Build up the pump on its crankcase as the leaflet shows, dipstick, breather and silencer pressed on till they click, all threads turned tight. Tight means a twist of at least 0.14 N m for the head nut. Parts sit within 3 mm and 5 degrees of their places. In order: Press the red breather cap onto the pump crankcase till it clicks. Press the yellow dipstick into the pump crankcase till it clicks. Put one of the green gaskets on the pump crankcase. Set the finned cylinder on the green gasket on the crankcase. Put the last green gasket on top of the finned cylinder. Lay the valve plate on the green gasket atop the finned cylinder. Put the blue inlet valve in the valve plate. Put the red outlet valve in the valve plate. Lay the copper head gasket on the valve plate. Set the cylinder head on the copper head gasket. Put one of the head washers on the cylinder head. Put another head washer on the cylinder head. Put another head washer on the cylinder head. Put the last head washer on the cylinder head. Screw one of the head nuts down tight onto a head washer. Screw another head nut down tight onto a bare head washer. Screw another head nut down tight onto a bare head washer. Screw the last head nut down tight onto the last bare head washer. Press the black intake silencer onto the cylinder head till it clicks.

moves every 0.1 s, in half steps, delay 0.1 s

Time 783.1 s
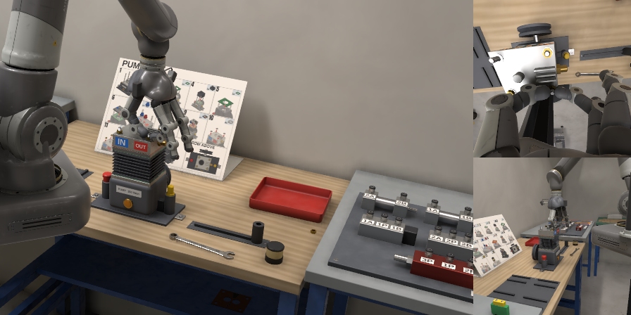C523 R462649627499600499586500450007t500485658i530596676m500515660r470595676e425519559

hold
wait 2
Rt500515490i500499500m500477484
Rt500504498i500499500m500494497
Rt500499500i500501500m500501500
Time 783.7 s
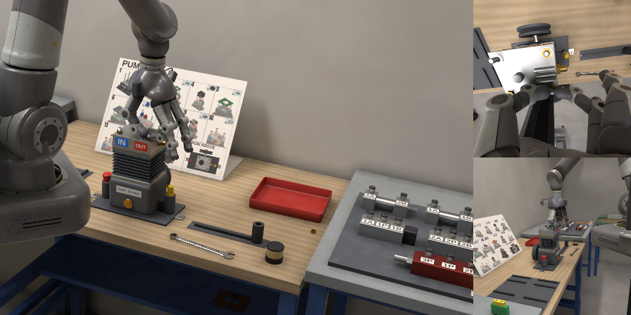C523 R462649627499600499586500450006t500485658i530595676m500514660r470595676e425519559

Rt500497500i500501500m500503500
Rt500495500m500505500
Rt500493500i500503498m500506500r500504498
Ri500516491m500504500r500515492
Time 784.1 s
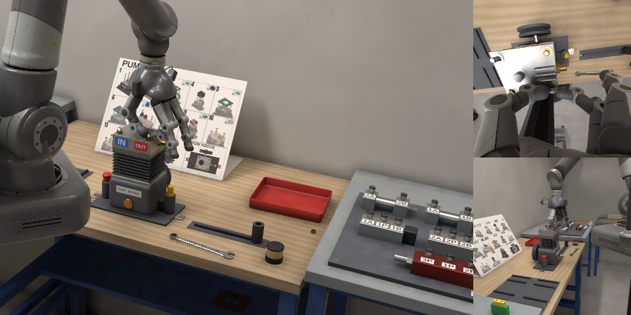C523 R462649627499600499587500450014t500481658i530597675m500518660r470596676e425519559

Ri500517490m500502500r500517491
Rt500499500i500516490r500516490
Ri500514490r500515489
Ri500511492r500512491
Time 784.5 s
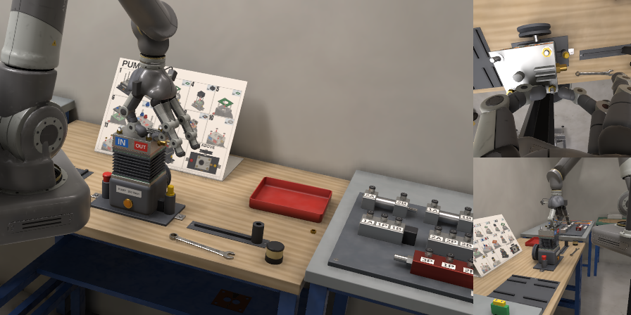C523 R462649627499600499587500450019t500478658i530618663m500520660r470616664e425519559

hold
Ri500502498r500503497
Ri500502498r500501499
Ri500503497r500501499
Rm500499500
R500500500500498500500
